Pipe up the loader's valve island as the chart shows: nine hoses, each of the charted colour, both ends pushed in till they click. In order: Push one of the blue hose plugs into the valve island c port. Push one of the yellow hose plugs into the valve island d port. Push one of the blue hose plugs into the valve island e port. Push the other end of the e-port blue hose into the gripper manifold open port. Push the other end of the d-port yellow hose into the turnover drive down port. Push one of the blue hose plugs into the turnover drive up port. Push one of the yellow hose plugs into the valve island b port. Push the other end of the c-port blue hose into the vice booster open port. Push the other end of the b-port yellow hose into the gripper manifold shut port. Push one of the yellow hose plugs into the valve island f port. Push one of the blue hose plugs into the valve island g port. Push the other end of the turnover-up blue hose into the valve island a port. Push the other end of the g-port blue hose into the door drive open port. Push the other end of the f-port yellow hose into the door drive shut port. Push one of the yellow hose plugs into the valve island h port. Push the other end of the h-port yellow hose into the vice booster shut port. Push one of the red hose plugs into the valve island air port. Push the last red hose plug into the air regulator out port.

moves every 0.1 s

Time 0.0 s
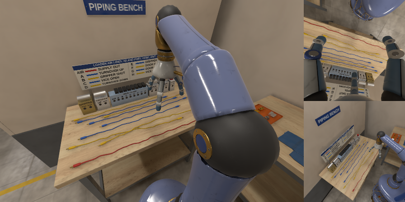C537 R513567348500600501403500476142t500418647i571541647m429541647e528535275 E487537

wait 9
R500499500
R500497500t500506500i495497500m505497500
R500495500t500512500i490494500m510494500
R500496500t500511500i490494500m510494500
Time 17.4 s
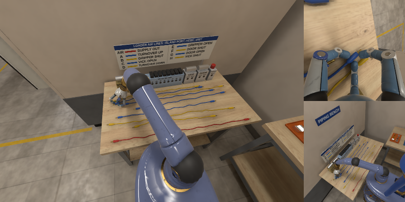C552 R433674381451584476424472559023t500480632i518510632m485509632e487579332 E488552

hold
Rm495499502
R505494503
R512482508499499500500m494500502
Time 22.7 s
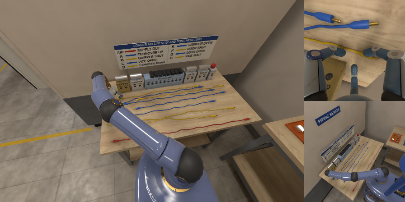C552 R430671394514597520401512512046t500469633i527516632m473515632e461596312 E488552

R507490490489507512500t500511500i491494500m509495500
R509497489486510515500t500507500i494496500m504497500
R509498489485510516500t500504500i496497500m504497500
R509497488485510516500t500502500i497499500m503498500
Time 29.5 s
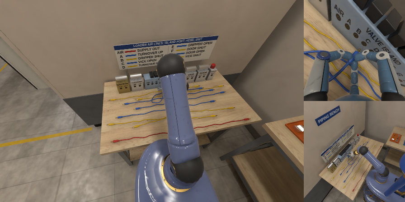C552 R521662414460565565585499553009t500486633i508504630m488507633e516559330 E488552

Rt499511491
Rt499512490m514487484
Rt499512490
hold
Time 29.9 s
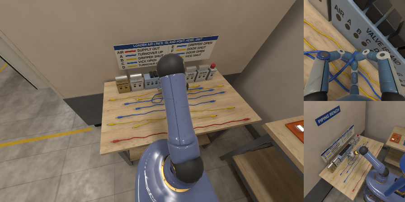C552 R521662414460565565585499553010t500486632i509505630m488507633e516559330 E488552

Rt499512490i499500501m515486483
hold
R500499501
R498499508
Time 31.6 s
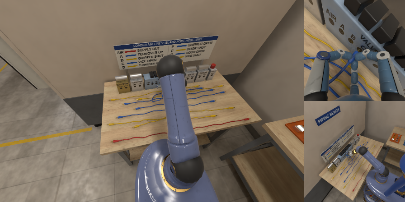C552 R520662420460565565585499553010t500486632i509505630m488507633e516561332 E488552

R500500501502501501500t499516487i494497499m520483476
R499501501508503502500m518484478
R499501501514506503500t499514488i497499500m517485479e492508504
R500501501517507503500t499512490i498500501m515486482
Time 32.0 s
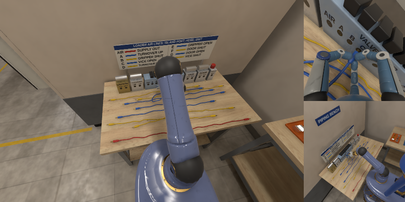C552 R519661420462553576588495547009t500486632i509505631m488507633e514562333 E488552

R501500501517507503500m516485481
R501500501517508503500t499511492i499500500m514487484
R500500501516507503500t499510493m513487486
R500500501507503501500t499511492m513487485
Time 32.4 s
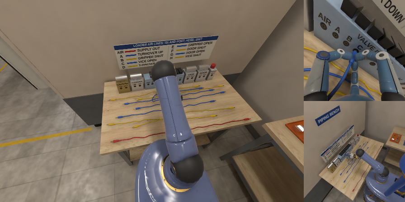C552 R520661421468534589592489537009t500486632i508505632m489508632e511569337 E488552

R500499502497498499500t499512493i491494490m516487485e499497498
R500499502495498499500t499513491i492495492m516485483
Rt499515489i490494490m518484480
Rt499516488i490494491m519483478
Rt499516488m520483478
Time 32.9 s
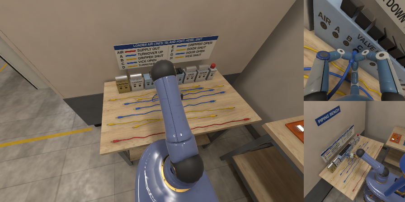C552 R520661421467538587591490539008t500486632i508504630m489508631e511568336 E488552

hold
R498499502t499516489m519483479
R497499503
R497499506
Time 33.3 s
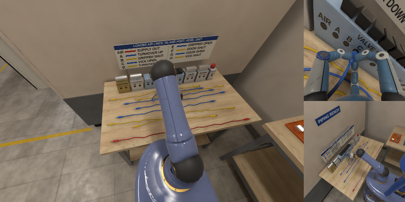C552 R519661421467538587592490539008t500486632i507504629m489508631e511568336 E488552

R497499509
R497499510
R497499510t499516488i491495493m519484479
R497499509
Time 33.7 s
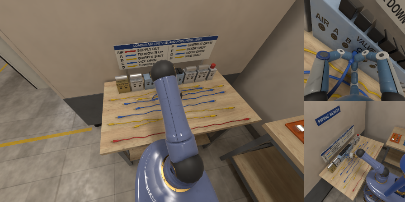C552 R519661423467538586591490539008t500486632i507504628m488507631e511568337 E488552

Rt500515489i487492488m520488483
R499499502
R500499497
R500499496
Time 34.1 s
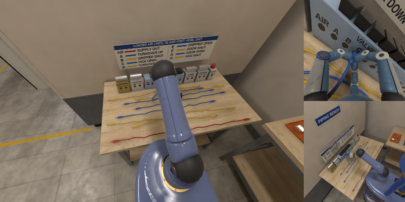C552 R519661422467538587592490539008t500486632i506504628m488508632e511568336 E488552

hold
hold
Rt500511492i490494492m516490487
R500499496t500504497i496498497m506496496
R501498494t500499500i501500500m499500500
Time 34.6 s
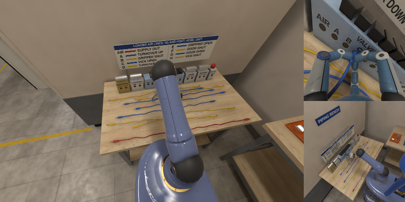C552 R519661422467538587592490539008t500486632i506504628m488508633e511568336 E488552

R503496491t500498500i501501500m499500500
R507490488t500497500i503502501m498500499
R510484488t500497500i503502501m498501499e504485490
R513476484t500496500i507504502m496502499e506478484
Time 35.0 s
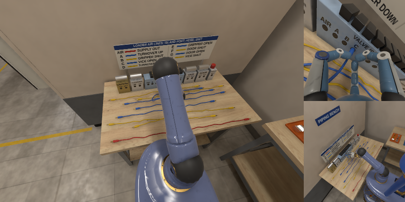C552 R522657418467538587592490539012t500484632i508505628m486509633e512564333 E488552

R516468479i508504503m497501500e511472478
R524468473i507503503e516471477
R532472471t500499500e520475479
R535476472m499500500e522480482
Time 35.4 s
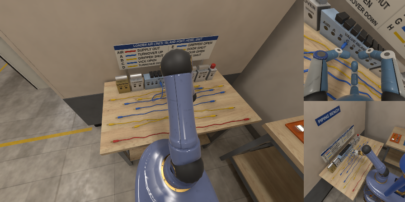C552 R534642405468538587592489539022t500480632i516509631m484510632e519552324 E488552

R533481475i501501501e520485485
R520489485i501501501
hold
R501500500500499500500
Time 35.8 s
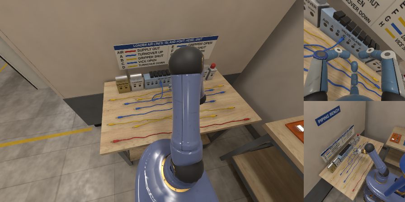C552 R541639400467538587592490539023t500480632i517510632m483510632e524547319 E488552

hold
hold
hold
B500494500
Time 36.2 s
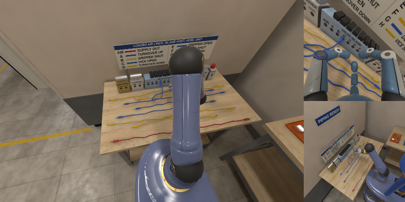C552 R541639400467538586591490540024t500480632i517510632m483510632e524548320 E488552

B500484500
B501474500
B501465500
B500457500
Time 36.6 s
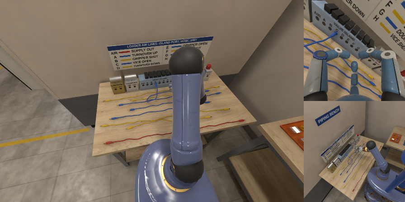C552 R541639400467538586591490540024t500480632i517510632m483510632e522548319 E488552

B500451500
B501448499
B501447499
B500449500
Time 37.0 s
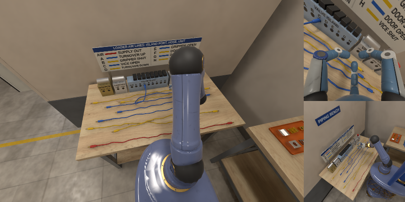C552 R541639400467538586591490540024t500480632i517510632m483510632e521548319 E488552

B500454500
B500460500
B500470500
B500480500
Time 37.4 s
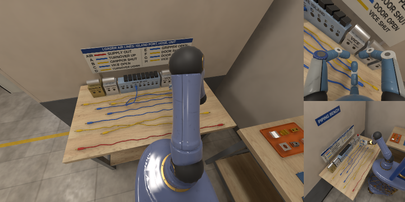C552 R541639400467538586591490540024t500480632i517510632m483510632e523548320 E488552

B500491500
hold
hold
hold
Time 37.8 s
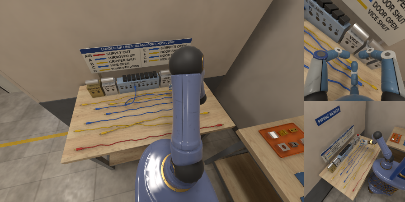C552 R541639400467538586591490540024t500480632i517510632m483510632e524548320 E488552

hold
hold
R507501502496509500500
R516503504491518500500
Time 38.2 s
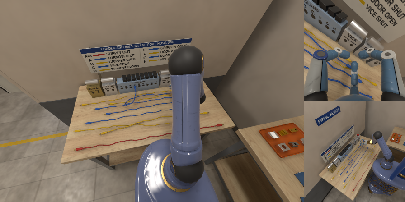C552 R543639400475541587594491532024t500480632i517510632m483510632e523547318 E488552

R523505505487524500500
R530508507484529500500
R534510509483532500500
R535510509483532500500e486502499
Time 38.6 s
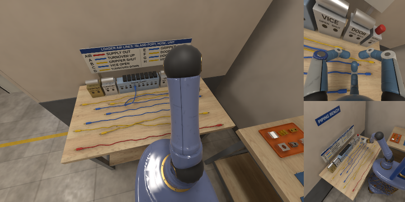C552 R556643404506558581600495497024t500480632i517510632m483510632e520543313 E488552

R535511508484532500500
R536511509484533500500
R536513509483533500500
R536515509483532500500
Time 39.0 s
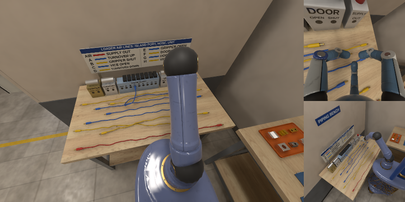C552 R575649407541577549585488448024t500480632i517510632m483510632e520547319 E488552

R534517509484532500500
R531520508485530500500
R522523506487524500500
R514523504491517500500
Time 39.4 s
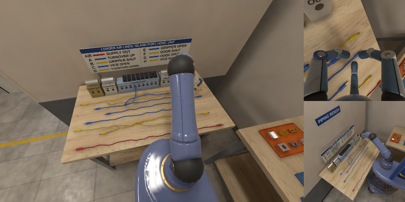C552 R586658409553584513559475423024t500480632i517510632m483510632e526562335 E488552

R507515502495510500500
R503505500
hold
hold
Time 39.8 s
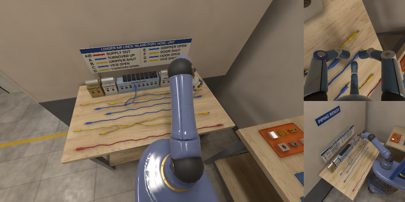C552 R588661409554584508554473421024t500480632i517510632m483510632e527568339 E488552

R517511513500497499500
R531522525500494499500
R530530523501494500500
R519530514
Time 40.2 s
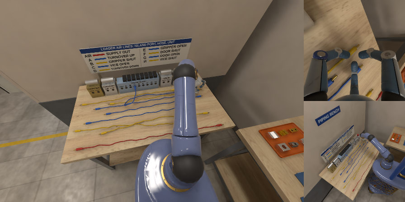C552 R597669416554584511559472424024t500480632i517510632m483510632e534578344 E488552

R508518506501498500500
R503506502
hold
hold
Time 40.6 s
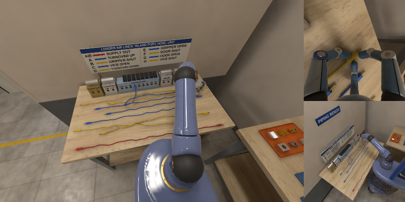C552 R599674418553584512560473425024t500480632i517510632m483510632e536582346 E488552

hold
hold
R499503500
R499506500t500503500i498499500m502499500
R499505500t500505500i496497500m504498500
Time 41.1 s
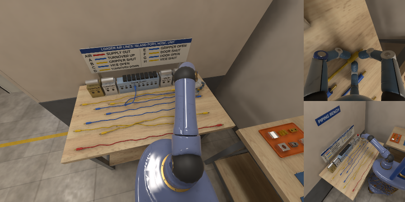C552 R599675418553584513560473425021t500482632i516510632m484510632e536582347 E488552

hold
Rt500504500i498499500m503497500
Rt500499500i501500500m504497500
Rm504497500
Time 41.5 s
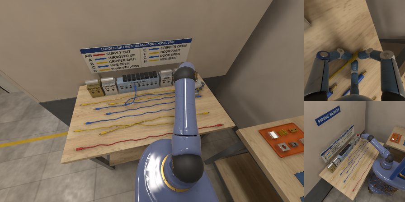C552 R599675418553584512560473425016t500485632i516509632m488508633e536582347 E488552

Rt500502498i495497497m504497497
Rt500503499m502498497
R501502500500500499500
R500497500500500496500i497498499
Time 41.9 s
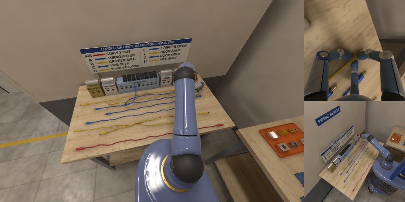C552 R599675418554583513560473425013t500485632i513507630m488508632e535582346 E488552

R500490499501500492500
R500483499502500489500t500503499i499499501m504496497e479495498
R499480499503500488500t500504498i499499501m505495497
R499486500502500492500t500505498i498499500m506495496
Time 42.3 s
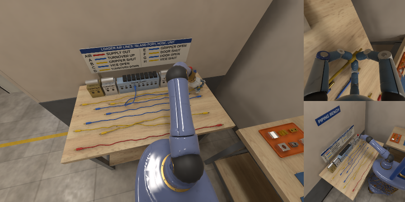C552 R599668418566574516555467424012t500486632i512506631m488508632e527581346 E488552

Rt500505497i497499499m506494495
Rt500506496i496498498m507493494
hold
R499496498500500499500t500507495i496498498m508492492
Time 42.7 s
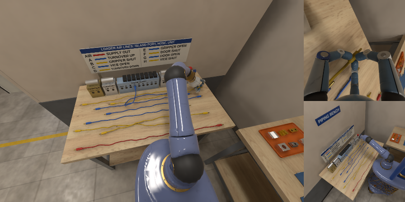C552 R599667418567573515555466424011t500486632i510506630m488508632e525581346 E488552

R497478489502497493500m509491492
R492459479505494488500
R481454473508490487500t500509494m510490490e433478472
R472457472509485487500i496498499m511490490e418493466
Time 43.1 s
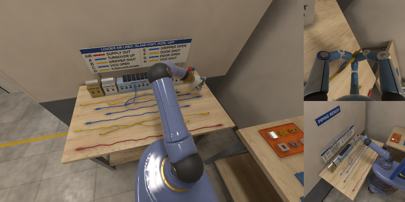C552 R593651409574560530559464428010t500486632i509505629m488508632e508572338 E488552

R464461474510483489500t500510493m512489489e417506461
R459465476511482491500i495497498m512489488
R455470479512481492500t500511492m513488487
R451477480511480495500
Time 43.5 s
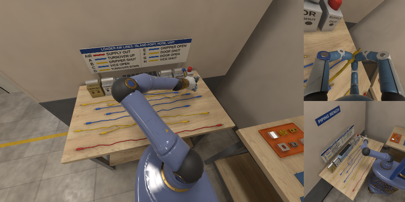C552 R574637400567544560574468441009t500486632i509505629m488508632e477574319 E488552

R449481482509479498500t500512491i494497497m514487485
R448485483508478500500e473499457
R446489485507478502500i494496497m515486484e479497460
R444492488506478503500t500513490i494496497m516486483
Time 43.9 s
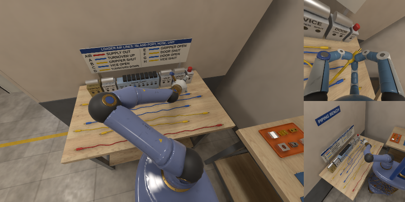C552 R553631394546538580588474461009t500486632i508505629m488507632e465573300 E488552

R444495490505477505500
R445499491503477506500t500514488i493496497m517485481e501485475
R444503494501477507500e504486482
R443505497500477507500t500515487i493496498m518484479e508485489
